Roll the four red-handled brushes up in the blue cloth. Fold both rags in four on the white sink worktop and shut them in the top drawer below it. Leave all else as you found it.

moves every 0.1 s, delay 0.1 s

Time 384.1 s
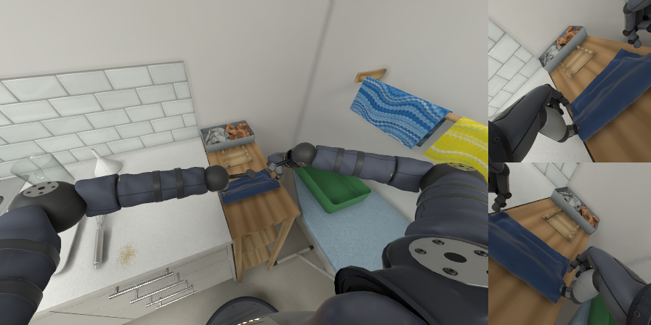C546 R531638366500600500456500590017t515525624i516570625m506544575r490540566l478540559e612575305 L480638347500600500519500402017t515476624i515431625m507457575r490460566l479461559e414570288 E480546

R499506499500502500500 L501505499499499500500
R500506499500502500500 L500505499
R500506499500502500500 L500505500500499500500
R499505499 L500505500
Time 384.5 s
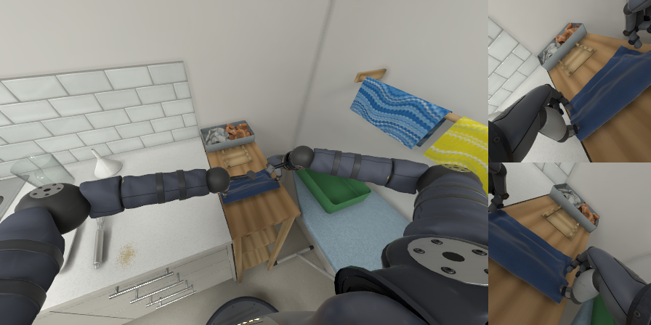C546 R531640365500600500459500591017t515525624i516570625m506544575r490540566l478540559e611576305 L481640347500600500520500402017t515476624i515431625m507457575r490460566l479461559e415571288 E480546

R499505500 L500506500
R500506500 L500506500
R500506500 L500505500
R500505500 L500505500
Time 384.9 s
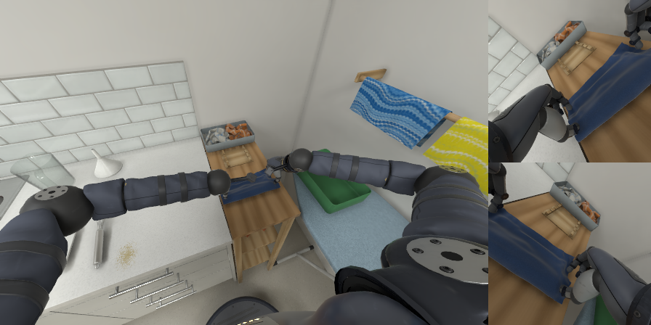C546 R531643365500600500459500591017t515525624i516570625m506544575r490540566l478540559e611577305 L481642347500600500520500402017t515476624i515431625m507457575r490460566l479461559e415573288 E480546

R500505500e499500501 L500505500
R500506500e499498502 L500506500
R500505500e499500501 L500506499
hold
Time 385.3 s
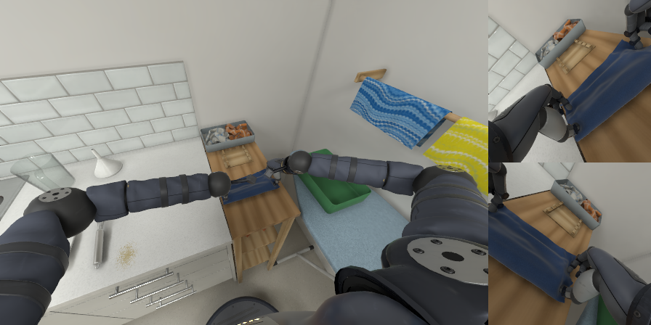C546 R531645365500600500459500591017t515525624i516570625m506544575r490540566l478540559e610577306 L481645347500600500520500402017t515476624i515431625m507457575r490460566l479461559e416574288 E480546

R500501499
L500500500
R500500500
hold
Rt500499500
hold
R500501500 L500501500
hold
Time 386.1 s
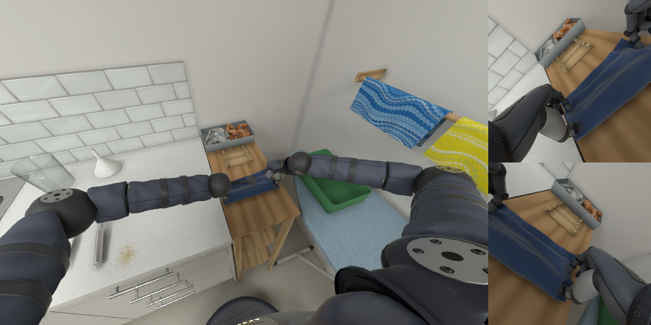C546 R531646365500600500459500591017t515524624i516570625m506544575r490540566l478540559e610577306 L481646347500600500520500402017t515476624i515431625m507457575r490460566l479461559e416575287 E480546

R500502500 L500502500
hold
L500501500
R500501499 L500501500
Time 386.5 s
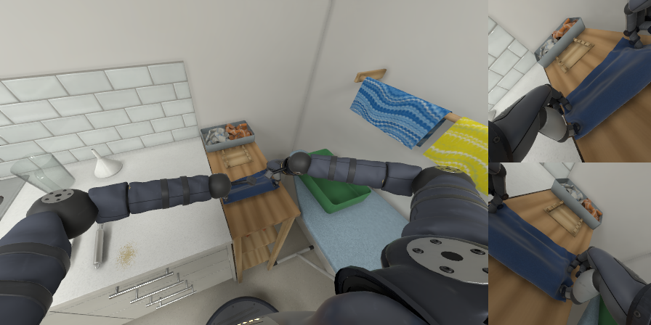C546 R531646365500600500459500591017t515524624i516570625m506544575r490540566l478540559e610578306 L481646347500600500520500402017t515476624i515431625m507457575r490460566l479461559e416575287 E480546

R500502500 L500502500
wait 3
Rt500504500i500495500 Lt500496500i500504500
L500502500
R500502499t500505500i500495500 L500502499t500496500i500504500
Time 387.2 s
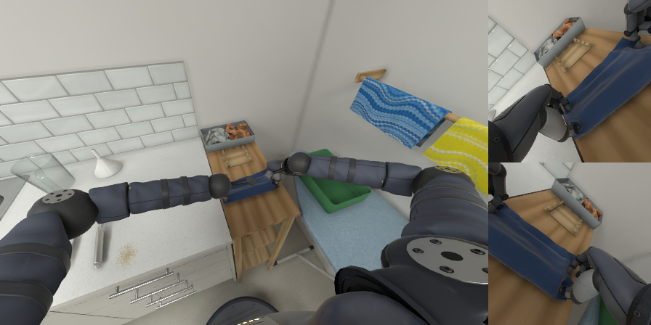C546 R531646365500600500459500591015t515526624i516567626m506544575r490540566l478540559e610578306 L481646347500600500520500402015t515474624i515432625m507457575r490460566l479461559e416575288 E480546

Rt500505500i500495500 Lt500496500i500504500
Ri500495500 Li500504500
Rt500504500i500494500 L499503501t500496500i500504500
Rt500505500i500494500 Lt500496500i500504500
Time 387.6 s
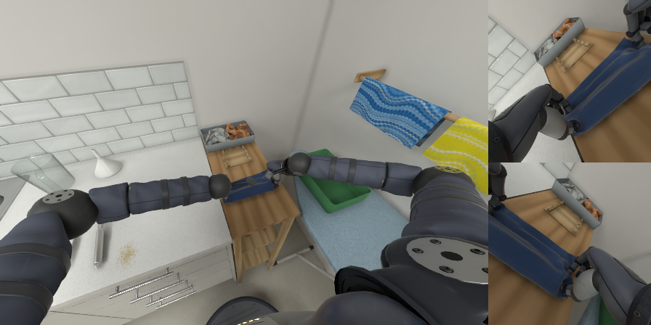C546 R531646365500600500459500591008t515530625i516561626m506544575r490540566l478540559e610578306 L481646347500600500520500402009t515471624i515437625m507457575r490460566l479461559e416575288 E480546

Rt500505500i500494500 Lt500496500i500505500
Rt500506500i501494500 Lt500496500i500505500
Rt500506500i501494500 Lt500496500i500505500
Rt500506500i501493499 Lt500495500i501506500
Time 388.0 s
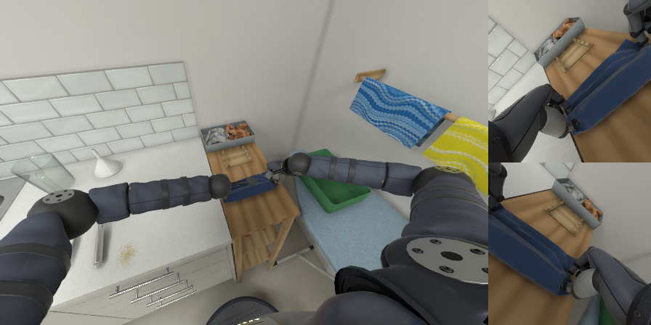C546 R531646365500600500459500591000t515535625i516554626m506544575r490540566l478540559e610578306 L481646347500600500520500402002t515467624i516443626m507457575r490460566l479461559e416575288 E480546

Rt500507499i501493498 L499502501t500495500i501506500
Rt500505499i500497499 Lt500495500i501506499
R501502501t501513496i502489496m500500498r500500499l501500499 L499503501t500494500i501507498
Rt502521492i503481492m500500497r500500497l501500497 Lt500493499
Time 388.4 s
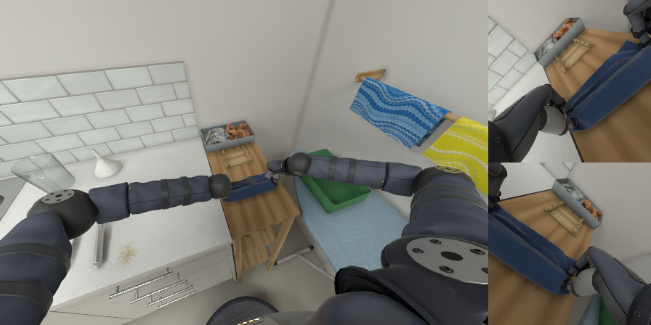C546 R531646365500600500459500591000t515536625i517552626m506544574r490540566l478540559e610578306 L481646347500600500520500402000t515464625i517447626m506457575r490460566l479461559e416575288 E480546

Rt503528489i505475488m500500497 Lt500492498i501507498m500500499
Rm500500497r500500497l500500497 Lt501483494i503516494m500500497r500500498l500500498
R500503501m500500497r500500497 Lt502475490i505525489r500500497l501500497
Rm500500497l501501498 L499502500t502475489i504526488m500500497
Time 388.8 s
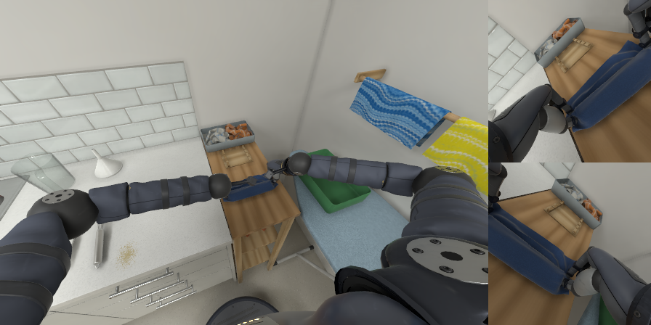C546 R531646365500600500459500591000t515537625i517551626m506544570r490540562l479540556e610578306 L481646347500600500520500402000t516462625i518448626m507456573r491460565l479461558e416575288 E480546

Rm500500497r500500497l501501498 Lm500500497r500500497l501499497
R501502501m500500497l500501498 L499503500t503474489m500500497r500500497
R501502500m500500497r500501497l500500498 Lm500500497l500500498
Rm500500497l500500498 L499503499m500500497r500500497l500500498
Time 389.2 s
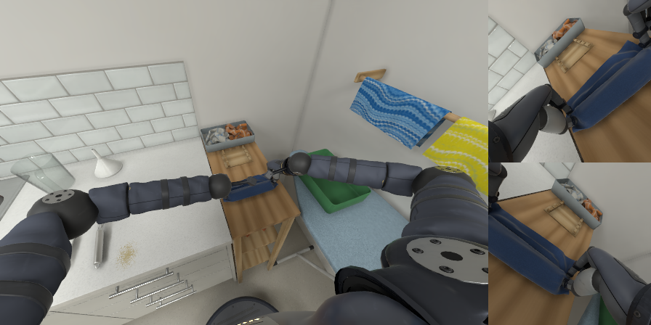C546 R531646365500600500459500591000t515537625i517551626m506544566r490540559l479541553e610578306 L481646347500600500520500402000t515463625i517449626m507456569r491460561l479460555e416575288 E480546

Rm500500497l500501498 Lm500500497l500500498
R501503499m500501498r499501499 L499503499m500500497r499499497l500499498
Lm500500497l500499498
R502502499r500501499 L499504498m500499498
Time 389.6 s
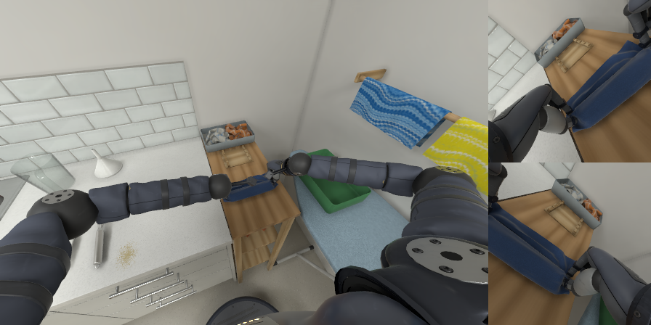C546 R531646365500600500459500591000t515537625i517551626m506544563r490541557l478542551e610578306 L481646347500600500520500402000t515463625i517449626m507456565r490460558l479459552e416575288 E480546

Rr500502499 L499503498r500499499l500499499
R501503499 Lm500499499
Lr500498499
L499504499
hold
L499503499
hold
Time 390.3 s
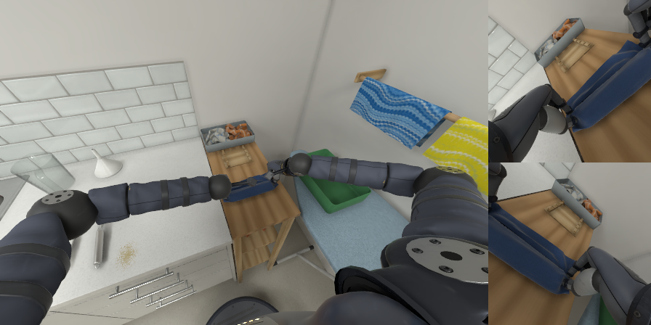C546 R531646365500600500459500591000t515537625i517551626m506545563r490543556l478542551e611578306 L481646347500600500520500402000t515463625i517449626m507455563r490458556l478458551e416575287 E480546

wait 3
R502501499 L499501498
R502499498 L500499497
R502497497 L500497497500499501500
R501495497 L500495497
R500494497 L501494497
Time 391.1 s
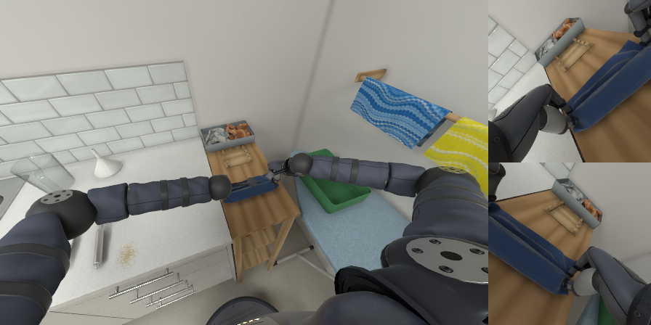C546 R532645364500600500459500591000t515537625i517551626m506545563r490543556l478542551e611577305 L481646345500600500521500402000t515463625i517449626m507455563r490458556l478458551e416575287 E480546

R500494497500501500500 L501494498
R500495497 L501495498
R501495498 L501495498
hold
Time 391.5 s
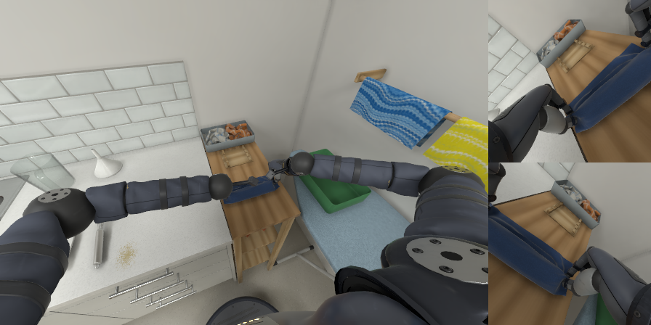C546 R532643362500600500460500592000t515537625i517551626m506545563r490543556l478542551e612576304 L482643344499600500521500402000t515463625i517449626m507455563r490458556l478458551e415574287 E480546

L500499499
hold
hold
hold
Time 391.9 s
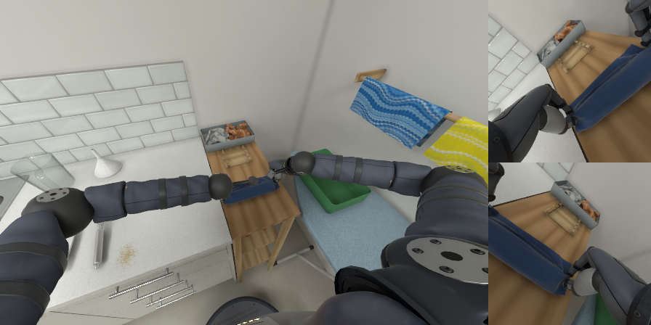C546 R532642362500600500460500592000t515537625i517551626m506545563r490543556l478542551e612576304 L482642344499600500521500402000t515463625i517449626m507455563r490458556l478458551e415574287 E480546

hold
R500498498 L501498498
R500496496 L501496497
R501495495 L501495496
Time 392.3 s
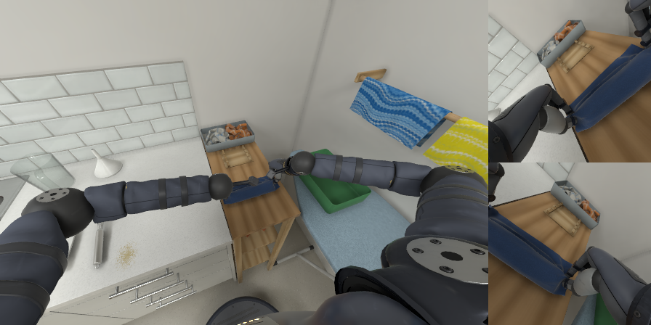C546 R532642362500600500460500592000t515537625i517551626m506545563r490543556l478542551e612576304 L482642344499600500521500402000t515463625i517449626m507455563r490458556l478458551e415574287 E480546

R501495495500499500500 L502495495
R501495494 L502495495
R501494494 L502494494
R503495493 L502495493
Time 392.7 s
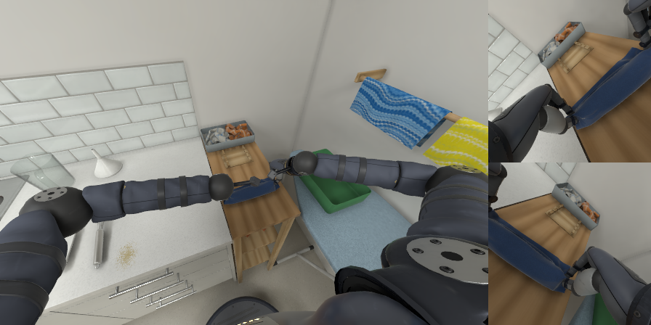C546 R532640360500600500459500591000t515537625i517551626m506545563r490543556l478542551e614574303 L483640342500600500521500402000t515463625i517449626m507455563r490458556l478458551e415573287 E480546

R503497492 L503497492499500499500
R503498491 L503498491
R503498491 L503498491500500500500e500497501
R503498491 L503498491
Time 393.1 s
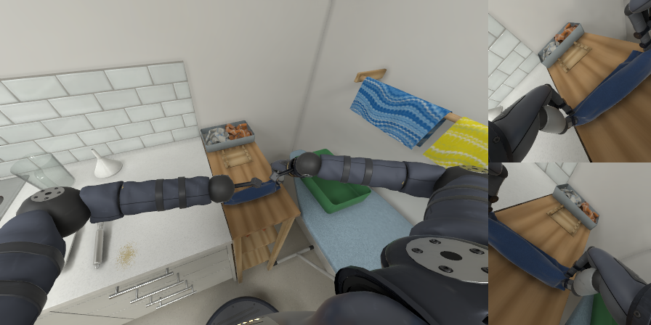C546 R534639357500600500459500591000t515537625i517551626m506545563r490543556l478542551e616573301 L484639339500600499521499402000t515463625i517449626m507455563r490458556l478458551e414573287 E480546

R503499492 L503499492
R502499492 L503500492
R502500493 L502500493
R502500494 L502500494
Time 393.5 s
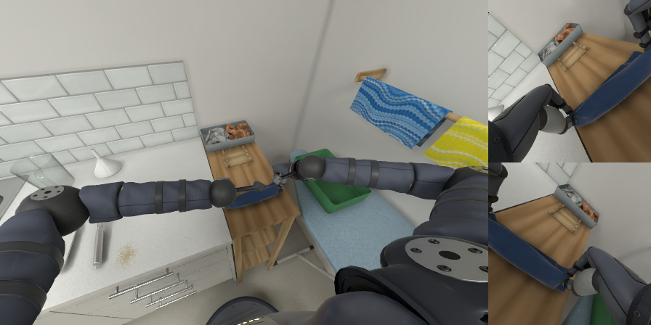C546 R535638353500600500459500591000t515537625i517551626m506545563r490543556l478542551e617571299 L485638335500600500521500402000t515463625i517449626m507455563r490458556l478458551e414572287 E480546

R502500495 L502500495
R501500497
hold
L500500499
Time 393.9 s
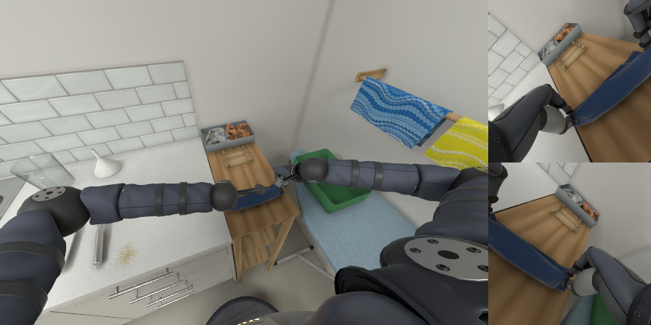C546 R535638351500600500459500591000t515537625i517551626m506545563r490543556l478542551e618570298 L486638333500600500521500402000t515463625i517449626m507455563r490458556l478458551e414573287 E480546

hold
hold
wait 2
R501500497 L500500498
R502501495 L501500496
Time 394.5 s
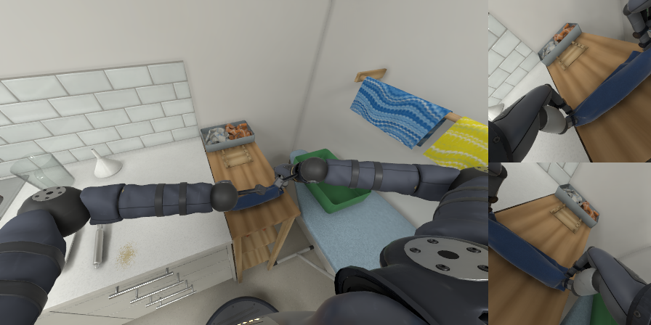C546 R535638351500600500459500591000t515537625i517551626m506545563r490543556l478542551e618570298 L486638333500600500521500402000t515463625i517449626m507455563r490458556l478458551e414573287 E480546

R502501494 L502501494
R502501494 L502501494
R502501494 L502502493
R502502493 L502502493
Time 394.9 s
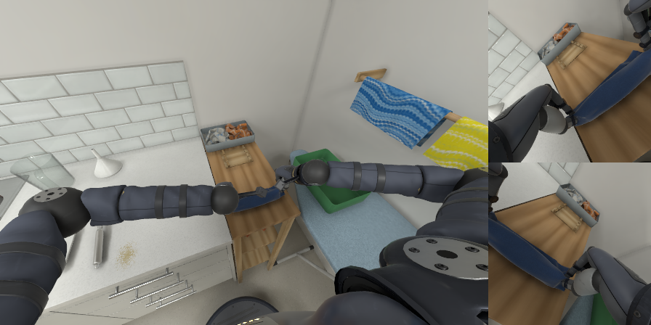C546 R536638349500600500459500591000t515537625i517551626m506545563r490543556l478542551e619570297 L487638331500600500521500402000t515463625i517449626m507455563r490458556l478458551e414573287 E480546

R503503493 L503503493
R503504492 L503503492
R503505492 L503504492
R502505493 L502505493e501501500
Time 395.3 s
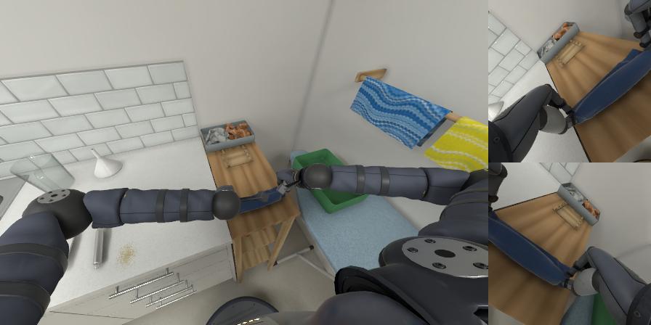C546 R538640346500600500459500591000t515537625i517551626m506545563r490543556l478542551e621569296 L488640328500600500521500402000t515463625i517449626m507455563r490458556l478458551e415575287 E480546

R502505494 L502505494e502499501
R502505494 L502505494e502502500
R501505495 L502505495
R501505496 L501505496
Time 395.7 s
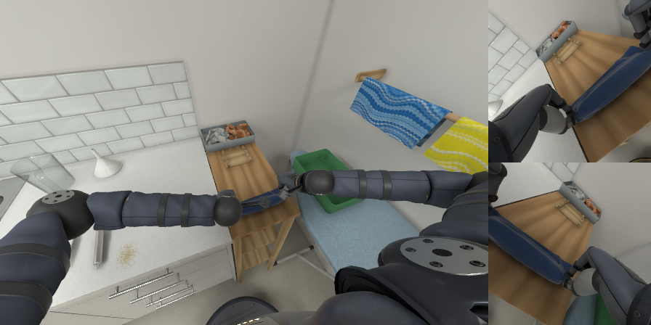C546 R539642343500600500459500591000t515537625i517551626m506545563r490543556l478542551e621569295 L489642325500600500521500402000t515463625i517449626m507455563r490458556l478458551e416576287 E480546

R501505497 L501505497
R501505497 L501505497
hold
hold
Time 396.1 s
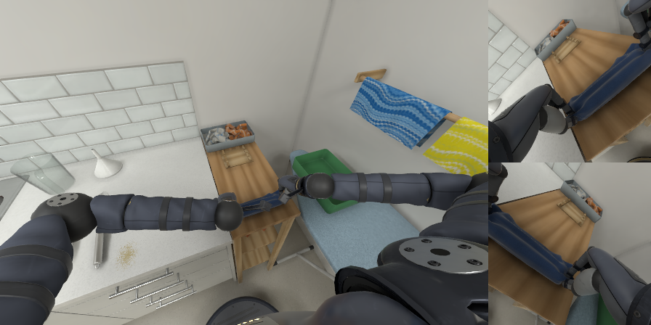C546 R539644342500600500459500591000t515537625i517551626m506545563r490543556l478542551e621569294 L489644324500600500521500402000t515463625i517449626m507455563r490458556l478458551e416577287 E480546

hold
hold
hold
hold
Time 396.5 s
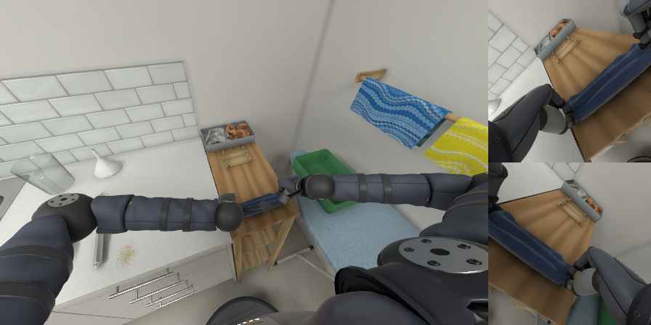C546 R539644342500600500459500591000t515537625i517551626m506545563r490543556l478542551e621569294 L489644324500600500521500402000t515463625i517449626m507455563r490458556l478458551e416578287 E480546

hold
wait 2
Rt503526489 Lt503475490i505524489
Rt502517493i503485493m500500503r500499502l500499501 Lt502484494i503514494m500501503r500501502l500501501
Rt501501498i500503499m500500506r500498506l501498506 Lt501499498i500497499m500502507r500502506l501501503
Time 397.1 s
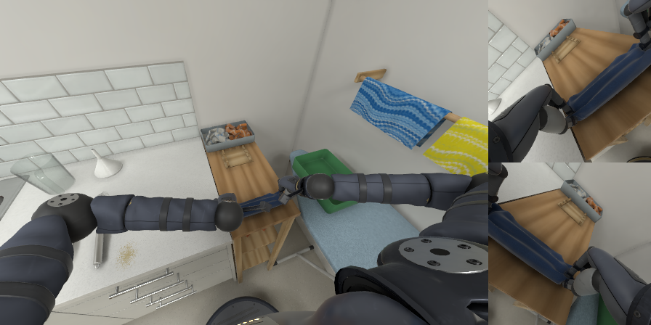C546 R539644342500600500459500591000t515537625i517551626m506545564r490543556l478541551e621569294 L489644324500600500521500402000t515463625i518449626m507455564r490458557l478459551e416578287 E480546

Rt500491500i498513500m500498508r500499506l500499506 Lt500509499i497484500m500500508r500503506l500502505
Rt500489500i498515500m500499508r500499504l500499504 Lt499511500i497485499m500500506r500501507
R500500500i498513500r500500502l500500502 Li497488500m500500505
Rt500496500i499505500r500500502l500500502 Lt500503500i499497500r500499503l500500502
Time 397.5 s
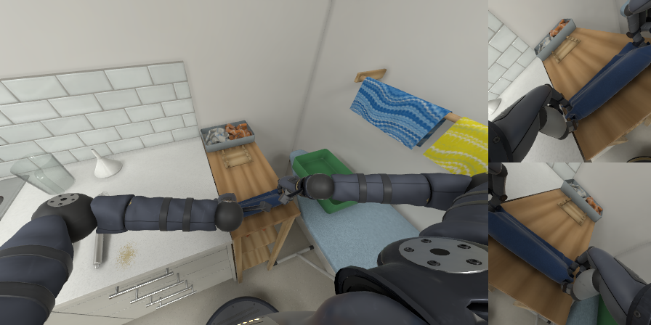C546 R539644342500600500459500591009t515529624i515564625m506543573r490541562l478540557e621569294 L489644324500600500521500402010t515471624i516435625m507456572r490460564l478460556e416578287 E480546

Rt500499500i500501500r500500502
Ri500499500r500500502 Li500501500l501500502
Rt500501500 Li500501500
Rr500499501l501499501
Rr500499501 Ll500500501
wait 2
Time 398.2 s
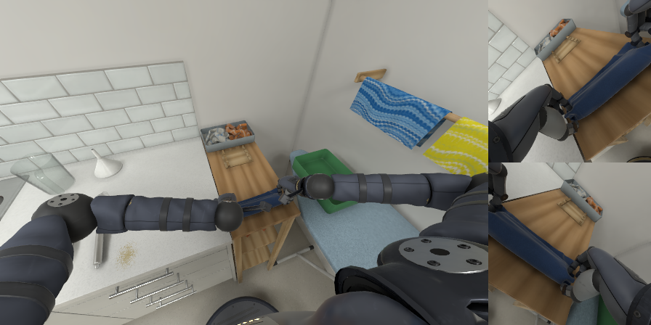C546 R539644342500600500459500591012t515528624i515566625m506544574r490540566l479539560e621569294 L489644324500600500521500402012t515472624i515434625m507457574r490459566l479461559e416578287 E480546

hold
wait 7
R500494500 L499495499
R501489500 L499489499
R501484500 L499485499
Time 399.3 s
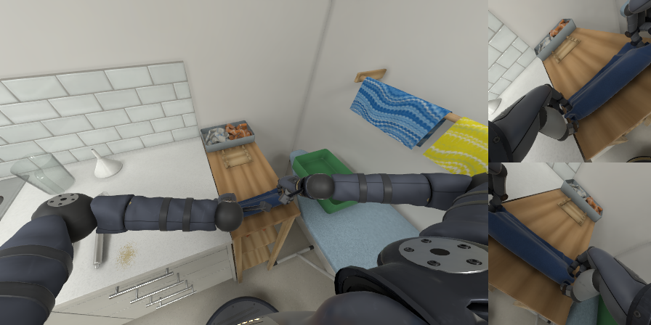C546 R539643342500600500459500591012t515528624i515566625m506544574r490540566l479539560e622568294 L489643323500600500521500402012t515472624i515434625m507457574r490459566l479461559e416576287 E480546

R501482500 L498483499
R501481500 L498481499
R502482501 L498481499e497488502
R502484500 L498484500e498488502
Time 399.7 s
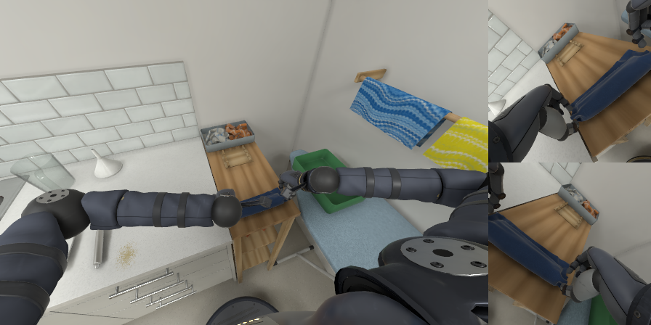C546 R540636342500600500459500591012t515528624i515566625m506544574r490540566l479539560e623565293 L489636323500600500521500402012t515472624i515434625m507457574r490459566l479461559e415574287 E480546

R501487500 L499487500
R500492500 L500493499
hold
hold
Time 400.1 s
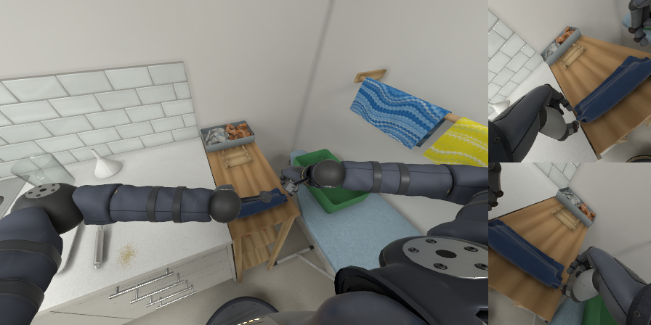C546 R540631342500600500459500591012t515528624i515566625m506544574r490540566l479539560e624563292 L488631323500600500521500402012t515472624i515434625m507457574r490459566l479461559e414570288 E480546

R500500500
R499499501t500495500i500504500 L498498501501501500500t500505500i500495500
R494494507501501501500t500491500i500509500 L493493504502501500500t500509500i500491500
R488489515503502501500 L486488506503501501500
R485486519504502501500t500495500 L482486508504501501500
